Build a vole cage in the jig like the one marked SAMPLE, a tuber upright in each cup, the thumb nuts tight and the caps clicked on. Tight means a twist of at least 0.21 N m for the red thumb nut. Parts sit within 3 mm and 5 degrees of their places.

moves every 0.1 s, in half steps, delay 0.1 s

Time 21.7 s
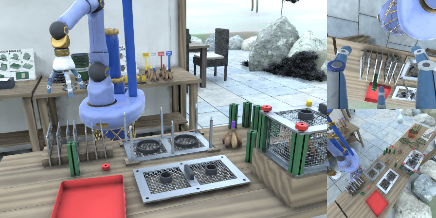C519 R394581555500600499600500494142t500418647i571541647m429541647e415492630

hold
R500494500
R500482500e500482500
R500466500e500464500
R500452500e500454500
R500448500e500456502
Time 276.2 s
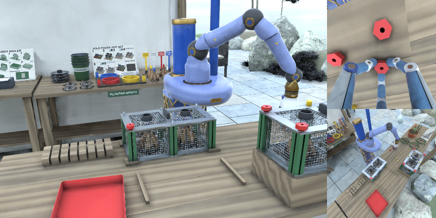C519 R650641586500600500584500445025t500480646i518510646m482510646e601515597

Rt500523488i471483481m528484481
Rt500521489i474484483m526485483
Rt500519490i476485484m525486485
Rt500518491i477486486m523486486
Rm523487486
Ri478487486m522487487
R498496500t500517492i479487487
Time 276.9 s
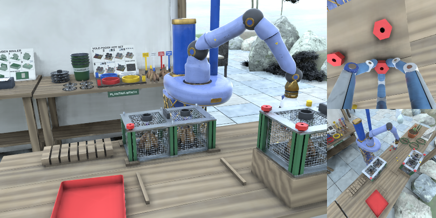C519 R650641586500600500584500445023t500481646i517510646m483510646e601515597

R487482495500494500500m521488488
R471464487500488500500
R445456471500478500500i479488488
R424454459500470500500t500516492
R413456454502466500500
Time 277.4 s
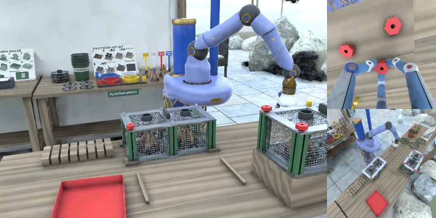C519 R644635583500600500588500453023t500481646i517510646m483510646e595509596

R409458454502466502500
R409458454502466502500
R409458454500464502500
R409460454500464502500
R409462454502466502500e412476488
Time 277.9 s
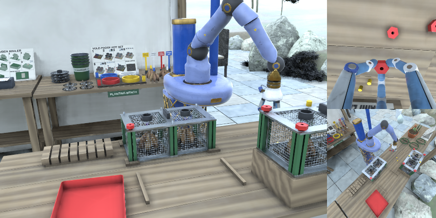C519 R621624571501600500599499483023t500481646i517510646m483510646e574497591

R409462454502466502500e411480490
R409462452502466500500
R411462454500466500500
R409462454500464500500
R409462456502464502500
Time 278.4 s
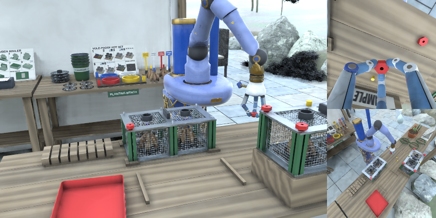C519 R597614558501600500599499515023t500481646i517510646m483510646e551491590

R409464454502466502500
R409464452500466500500
R409462452500464500500
R409464454500464500500
R409466454500464502500
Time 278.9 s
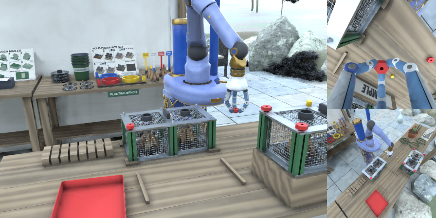C519 R573604546501600500589499545023t500481646i517510646m483510646e533489594

R409468454500466502500
R413470454500466500500
R426484463500472500500
R449498475500480502500
R475502486500490502500
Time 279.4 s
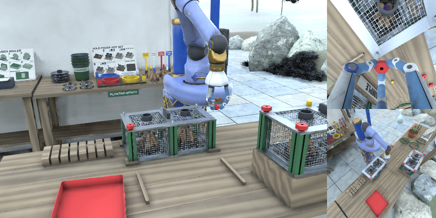C519 R551596535501600500572499570023t500481646i517510646m483510646e520490596

R491500495
hold
hold
hold
hold
